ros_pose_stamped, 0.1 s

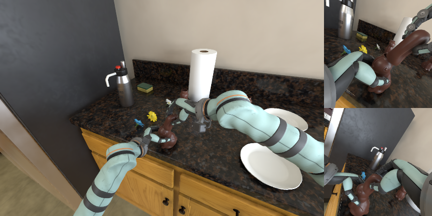R 525 85 1064, 7 52 -85, 68 60 42, 13, tips 13 25 104, 19 50 105, 4 50 105. L 539 109 966, 47 -78 -42, -85 -52 0, 33, tips 15 -17 105, 17 -62 105, 5 -63 108. Camera 165 22 1362, 80 21 -57, 23 -97 -4
right_pose: {position: {x: 0.5251, y: 0.0854, z: 1.0641}, orientation: {x: -0.360, y: -0.892, z: -0.265, w: 0.070}}
right_gripper: {position: 0.0127}
right_thumb: {thumb_x: 0.0132, thumb_y: 0.0249, thumb_z: 0.1042}
right_index: {index_x: 0.0188, index_y: 0.0503, index_z: 0.1055}
right_middle: {middle_x: 0.0043, middle_y: 0.0502, middle_z: 0.1053}
left_pose: {position: {x: 0.5391, y: 0.1094, z: 0.9658}, orientation: {x: 0.734, y: -0.413, z: 0.471, w: 0.263}}
left_gripper: {position: 0.0333}
left_thumb: {thumb_x: 0.0147, thumb_y: -0.0168, thumb_z: 0.1051}
left_index: {index_x: 0.0174, index_y: -0.0619, index_z: 0.1051}
left_middle: {middle_x: 0.0052, middle_y: -0.0635, middle_z: 0.1080}

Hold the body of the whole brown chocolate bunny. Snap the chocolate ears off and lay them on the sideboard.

right_pose: {position: {x: 0.5187, y: 0.0796, z: 1.0662}, orientation: {x: -0.347, y: -0.884, z: -0.309, w: 0.048}}
right_gripper: {position: 0.0006}
right_thumb: {thumb_x: 0.0154, thumb_y: 0.0548, thumb_z: 0.0910}
right_index: {index_x: 0.0162, index_y: 0.0281, index_z: 0.0946}
right_middle: {middle_x: 0.0043, middle_y: 0.0382, middle_z: 0.0994}
left_pose: {position: {x: 0.5390, y: 0.1091, z: 0.9654}, orientation: {x: 0.734, y: -0.412, z: 0.471, w: 0.264}}
left_gripper: {position: 0.0185}
left_thumb: {thumb_x: 0.0168, thumb_y: -0.0537, thumb_z: 0.0908}
left_index: {index_x: 0.0171, index_y: -0.0527, index_z: 0.1033}
left_middle: {middle_x: 0.0043, middle_y: -0.0368, middle_z: 0.0975}
